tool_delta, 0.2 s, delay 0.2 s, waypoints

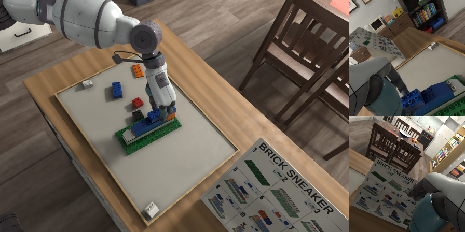R 210 482 -17, 0 100 0, 82 0 57, 119, tips 21 -14 152, 30 130 154, 6 130 155. L 40 745 454, 3 100 -3, -56 4 83, 13, tips 21 -35 153, 24 -80 155, 9 -56 78. Base. Camera 848, 10 85 51, 99 -12 0

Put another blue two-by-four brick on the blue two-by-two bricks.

R500502501500500500500t500500500 L500500503499501502502t500502500i501499500m500500500 B500500500
